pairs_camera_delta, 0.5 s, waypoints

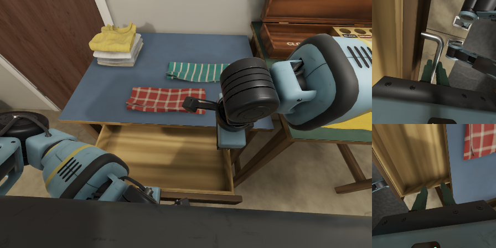R 92 31 421, 2 37 93, 5 -93 37, 34. L -89 252 445, 0 49 87, -4 87 -49, 12. Base. Head 3 57. Camera 1228, 0 -54 -84

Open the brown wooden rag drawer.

R: position x=+0 y=+1 z=+0 | L: position x=+1 y=+1 z=+0 grip=+12 | base forward=+0 left=+0 turn_left=+0.0
